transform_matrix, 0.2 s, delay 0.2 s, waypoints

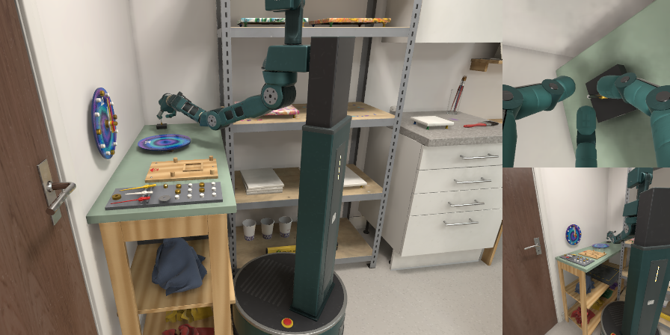R 854 -161 937, 71 -30 -64, -58 26 -77, 24, tips 0 -20 152, 17 10 152, -17 10 152. Base. Camera -448 1109 1330, 47 -80 -38, -86 -50 0
matrix: -0.400 -0.585 0.706 0.854 -0.917 0.260 -0.304 -0.161 -0.006 -0.768 -0.640 0.937; gripper: 0.024; thumb: 0.000 -0.020 0.152; index: 0.017 0.010 0.152; middle: -0.017 0.010 0.152
base: 0.000 0.000 0.000

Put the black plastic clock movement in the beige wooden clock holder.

matrix: -0.399 -0.541 0.740 0.862 -0.917 0.241 -0.318 -0.155 -0.007 -0.806 -0.592 0.925; gripper: 0.013; thumb: 0.000 -0.013 0.149; index: 0.008 0.005 0.148; middle: -0.008 0.005 0.148
